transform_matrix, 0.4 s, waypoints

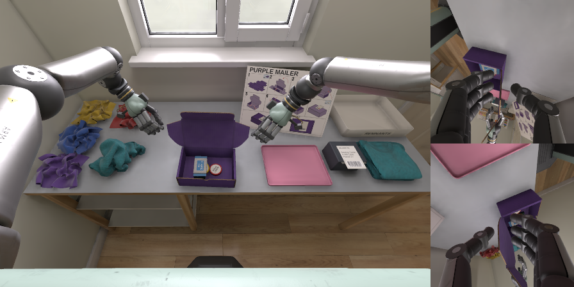R 607 -175 932, -11 54 -83, -94 21 27, 29, tips 0 -23 145, 23 23 146, 0 23 146, -23 23 147. L 643 230 938, -22 -56 -80, 97 -5 -23, 29, tips 0 24 145, 23 -23 147, 0 -23 147, -23 -23 147. Base. Head 0 52. Camera 133 -2 1479, 61 0 -79, 0 -100 0
right matrix: -0.318 -0.941 -0.114 0.607 -0.814 0.210 0.541 -0.175 -0.485 0.265 -0.833 0.932; gripper: 0.029; thumb: 0.000 -0.023 0.145; index: 0.023 0.023 0.146; middle: 0.000 0.023 0.146; ring: -0.023 0.023 0.147
left matrix: -0.095 0.971 -0.218 0.643 0.827 -0.045 -0.561 0.230 -0.554 -0.233 -0.799 0.938; gripper: 0.029; thumb: 0.000 0.024 0.145; index: 0.023 -0.023 0.147; middle: 0.000 -0.023 0.147; ring: -0.023 -0.023 0.147
base: 0.000 0.000 0.000
head: -0.001 0.908

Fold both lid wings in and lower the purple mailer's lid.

right matrix: -0.163 -0.972 -0.172 0.626 -0.819 0.036 0.572 -0.179 -0.550 0.234 -0.802 0.940; gripper: 0.030; thumb: 0.000 -0.025 0.145
left matrix: -0.095 0.972 -0.216 0.642 0.826 -0.044 -0.561 0.231 -0.555 -0.232 -0.799 0.938
head: -0.003 0.906
